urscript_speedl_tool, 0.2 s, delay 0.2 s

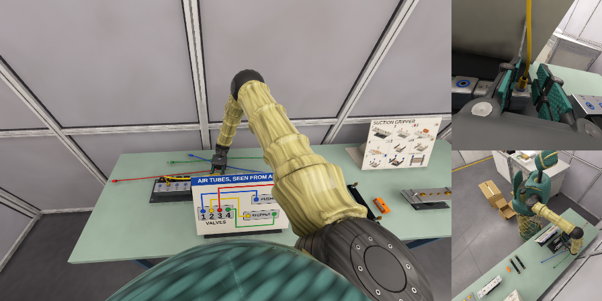R -51 739 497, -14 12 -98, -99 0 14, 31. Base. Head -30 46. Camera 834, 0 72 69, 100 0 0

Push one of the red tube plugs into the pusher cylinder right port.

speedl(in_tool([0.031, 0.003, -0.037, 0.34, -0.04, -0.07]), a=5)
rq_move(185)
set_base([0.000, 0.000, 0.00])
set_head([0.00, 0.00])
